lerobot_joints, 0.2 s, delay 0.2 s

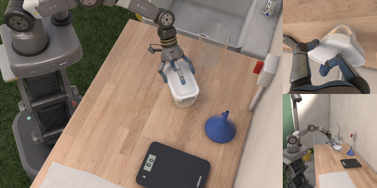R joints -64 57 63 -39 48 7, 367 465 80, 55 6 -83, 11 98 15, 93, tips 0 -44 125, -17 0 79, 0 62 124, -95 0 109. Torso joints 293. Camera 1084 -30 1224, -50 25 -83, 39 92 3
{"j1.pos": -63.9, "j2.pos": 56.7, "j3.pos": 63.1, "j4.pos": -39.4, "j5.pos": 47.8, "j6.pos": 6.9, "grip.pos": 74, "thumb_x.pos": 0.0, "thumb_y.pos": -43.7, "thumb_z.pos": 124.8, "index_x.pos": -17.1, "index_y.pos": 0.0, "index_z.pos": 79.0, "middle_x.pos": 0.0, "middle_y.pos": 62.3, "middle_z.pos": 124.5, "ring_x.pos": -94.6, "ring_y.pos": 0.0, "ring_z.pos": 108.9, "t1.pos": 293.1}

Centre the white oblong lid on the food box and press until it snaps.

{"j1.pos": -63.7, "j2.pos": 58.1, "j3.pos": 62.0, "j4.pos": -39.5, "j5.pos": 47.4, "j6.pos": 7.0, "grip.pos": 62, "thumb_x.pos": 0.0, "thumb_y.pos": -30.6, "thumb_z.pos": 122.9, "index_x.pos": -17.0, "index_y.pos": 0.0, "index_z.pos": 79.0, "middle_x.pos": 0.0, "middle_y.pos": 44.5, "middle_z.pos": 126.5, "ring_x.pos": -96.0, "ring_y.pos": 0.0, "ring_z.pos": 108.6, "t1.pos": 293.2}
